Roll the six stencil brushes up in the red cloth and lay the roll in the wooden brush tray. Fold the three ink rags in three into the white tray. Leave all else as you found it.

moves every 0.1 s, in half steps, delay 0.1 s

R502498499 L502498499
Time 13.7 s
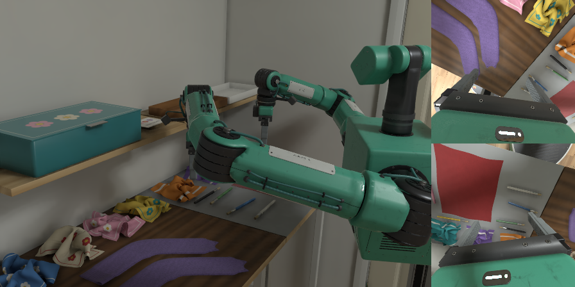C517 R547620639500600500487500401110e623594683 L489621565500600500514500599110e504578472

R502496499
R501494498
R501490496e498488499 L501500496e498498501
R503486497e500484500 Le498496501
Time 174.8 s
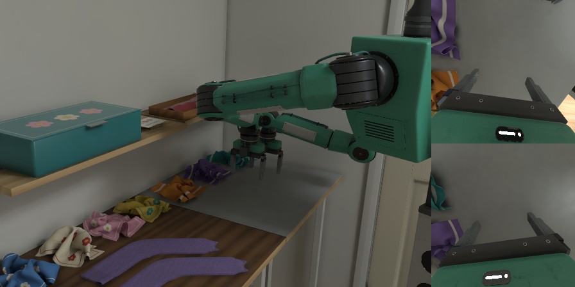C517 R552665686499600501587501450108e635622647 L533661654499600500586501450107e503574572

R464514516 L471530520500500500500
R465516519 L467524519
R465514521 L467522519
R469512520 L468520517
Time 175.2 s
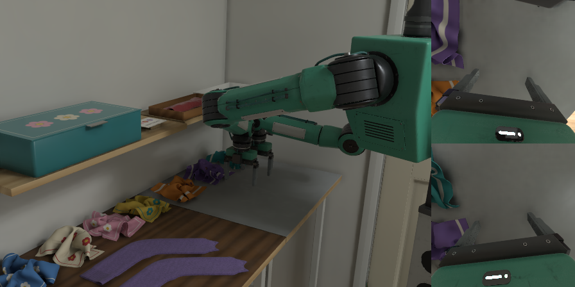C517 R544669689500600500587500450108e629618648 L528668658500600500586500450107e506577574

R473508515 L472514517
R477506514 L475508513e516504517
R480502511 L480504511
R485500508 L485500508
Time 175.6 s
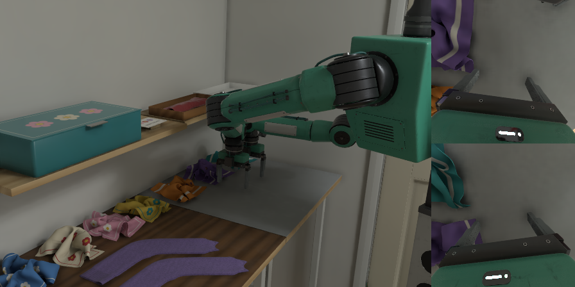C517 R538672693499600500587500450108e621610650 L521672662500600500586500450107e509579576

R489500507 L488500505
R493498504 L491500503
R496496501 L497498503
L499498502
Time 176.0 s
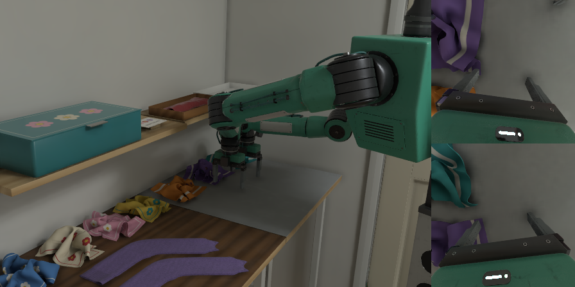C517 R534672695499600500587501450108e617606650 L518672664500600500586500450107e510579578

R502498499
hold
hold
hold
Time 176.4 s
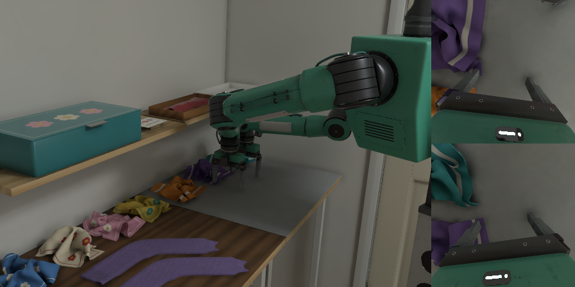C517 R534672695499600500587501450108e616605650 L517672664500600500586500450107e510579578

hold
hold
R507498498
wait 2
R501496498
R501496498
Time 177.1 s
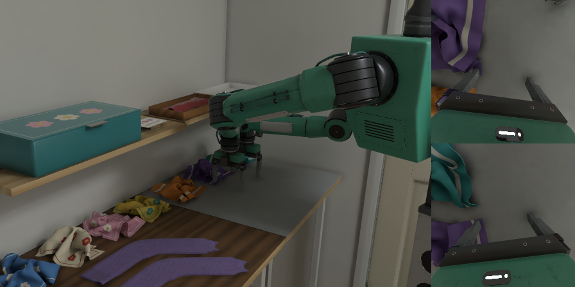C517 R535672695499600500587501450108e617606650 L517672664500600500586500450107e510579578

hold
R502498499501500498500 L501500498
R502500499 L501502498
R503502497 L502504499498500499500
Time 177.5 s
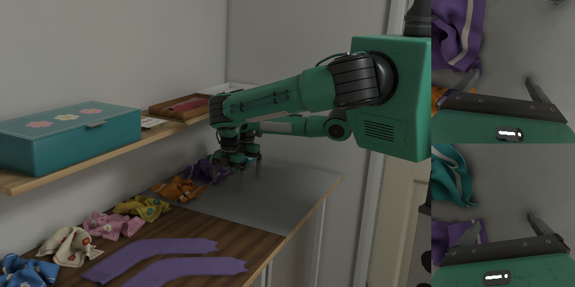C517 R534672695500600500587500450108e616605650 L517673664500600500586500450107e510580578

R505504497499500498500 L502504499
R504504499 L502504499501498498500
R502502499 L501504498501498498500
R502500499
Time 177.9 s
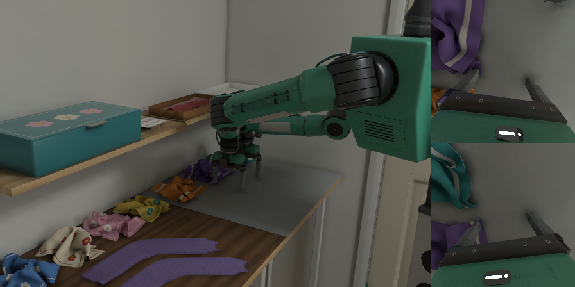C517 R535674695501600499587499450108e615604650 L517674664501600500587499450107e511580578

L502500499
hold
hold
R506498495 L503500497
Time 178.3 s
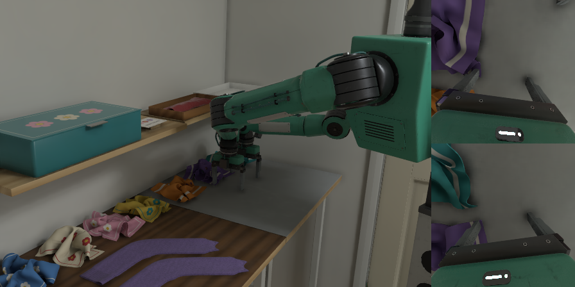C517 R535674695501600500587499450108e615604650 L517674664501600500587499451107e511581578

R510498495 L508500494
R514498494 L514500490
R517500491 L517498486
R522498488 L519498485498502499500
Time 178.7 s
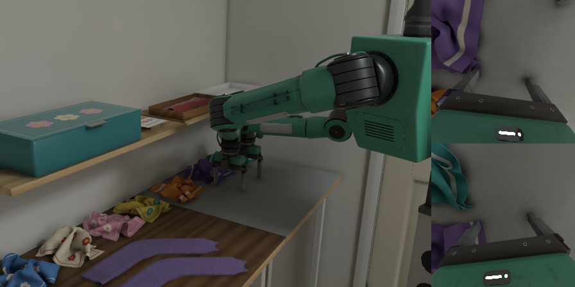C517 R537674694501600500587499450108e618607650 L519674663501600500587499450107e510581577

R525498487 L522500484
R525498487 L524500484
R525498487 L524498482
R525498487 L524498482
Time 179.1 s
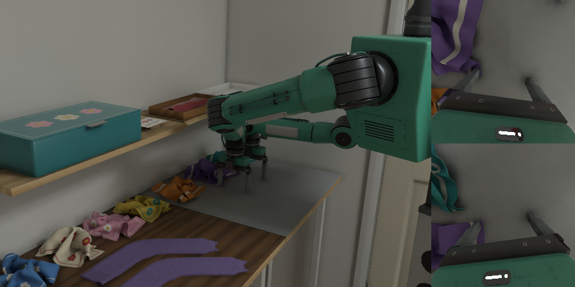C517 R541674692501600500587499450108e623612649 L523674660501600499586499450107e509581576

R525500487 L522500484e499498498
R525498487 L522500484e498496499
R525498487 L524500482
R527500487 L525498480
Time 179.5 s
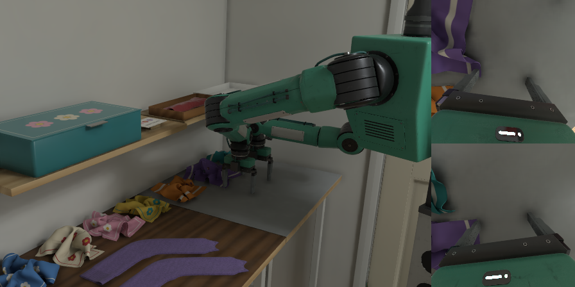C517 R547674689501600500587499450108e630619648 L528674656501600499586499450107e507580574

R528498490 L525498478
R531498488498500499500 L526500477
R533498489 L524500476
R533498487 L525498474
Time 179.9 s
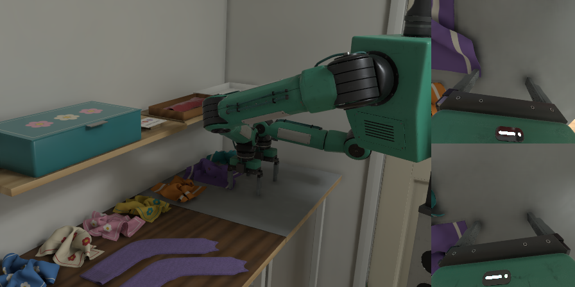C517 R553674687501600499587498450108e637623647 L533674651501600499586499450107e505580571

R533498487 L527498475
R535500490 L527500475
R535498490 L525500474
R533498489 L527498475e495498494
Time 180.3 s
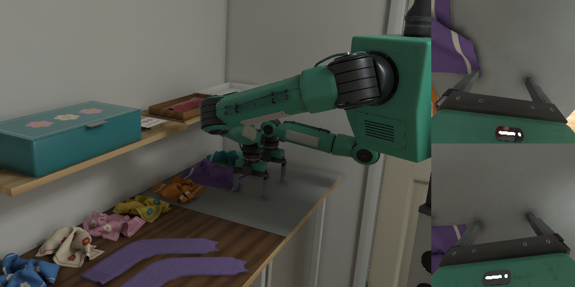C517 R561674684501600499587498450108e644627646 L539674646500600499586499450107e503580568

R533498489 L527498475e497498497
R530498490 L523500478e497502495
R526498491 L518500481e498504493
R519500493 L513498485e499502496
